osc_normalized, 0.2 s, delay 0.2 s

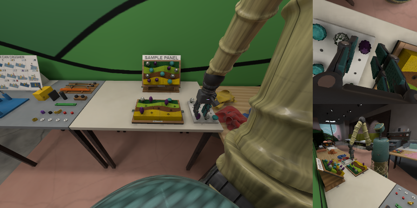R 395 -482 85, 0 0 -100, 48 88 0, 39. Base. Head -28 41. Camera 125 -40 535, 67 -35 -66, -47 -88 0

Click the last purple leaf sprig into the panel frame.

[0.005, 0.001, -0.055, 0.000, 0.000, 0.000, 0.30, 0.000, 0.000, 0.000, 0.000, 0.000]
